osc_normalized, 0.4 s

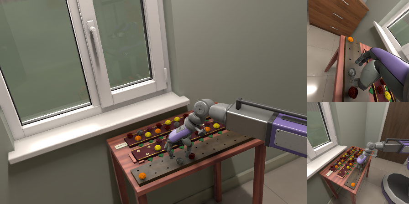R 513 514 59, 0 0 -100, 28 96 0, 46, tips 14 17 122, 23 77 123, 6 78 123, -9 32 78, -18 32 70. Camera -427 711 804, 88 -11 -46, -19 -98 -12

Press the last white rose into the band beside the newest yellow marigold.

[-0.002, -0.001, -0.100, 0.000, 0.000, 0.000, 0.23, 0.003, 0.041, 0.003, -0.003, -0.045, 0.000, 0.003, -0.042, 0.000, 0.000, 0.000, 0.000, 0.000, 0.000, 0.000]
